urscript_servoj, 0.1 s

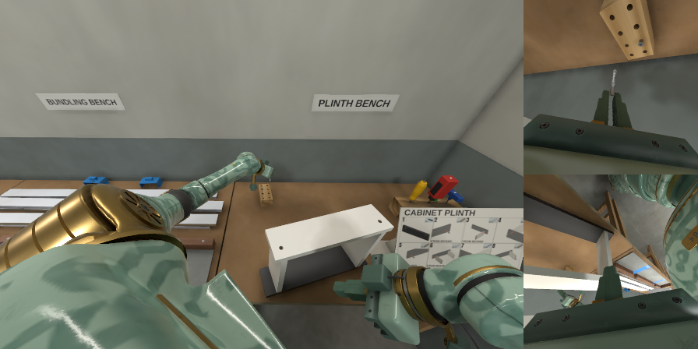R joints 67 27 -76 123 102 -82 10, 295 41 291, -14 56 -82, -97 -24 0, 0. L joints 23 45 -13 75 52 -50 25, 582 509 168, 74 11 -67, -17 98 -3, 9. Torso joints 464. Base. Head 46 39. Camera 90 62 693, 54 56 -63, 72 -70 0
servoj([1.1607, 0.4715, -1.3276, 2.1476, 1.7880, -1.4317, 0.1709]) # right
rq_move(255) # right
servoj([0.3958, 0.7793, -0.2186, 1.3138, 0.9047, -0.8811, 0.4443]) # left
rq_move(235) # left
set_torso([0.464])
set_base([0.000, 0.000, 0.0000])
set_head([0.7982, 0.6807])

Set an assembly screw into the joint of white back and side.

servoj([0.4043, 0.8687, -0.2086, 1.4358, 1.0925, -0.9700, 0.4124]) # left
rq_move(255) # left
set_base([0.000, 0.000, -0.0002])
